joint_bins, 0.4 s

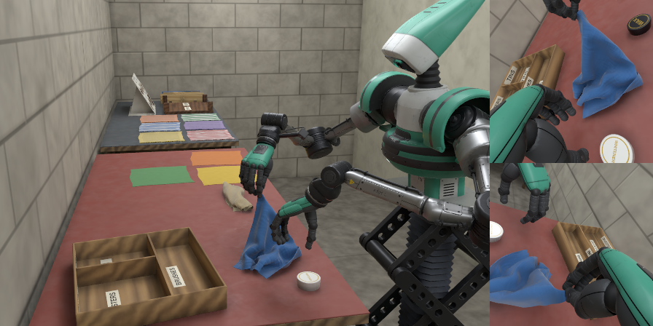R joints 47 36 -41 112 60 -72 -2, 489 -45 177, 7 9 -99, 58 80 12, 0, tips 15 50 120, 20 58 126, 4 54 123, -13 51 121, -28 54 109. L joints 34 63 -36 123 66 -62 2, 438 173 123, 0 1 -100, -71 70 0, 50, tips 15 -14 124, 21 -79 125, 4 -79 125, -13 -80 122, -28 -82 109. Torso joints 278. Base. Camera 741 1238 641, -15 -95 -28, -99 16 0

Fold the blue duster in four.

135 133 143 137 134 124 140 0 128 128 128 128 128 128 128 128 128 128 128 128 128 128 128 128 128 128 128 128 128 128 134 128 128 128 128 128 128 128 128 128 128 128 128 128 128 128 128 128 128 128
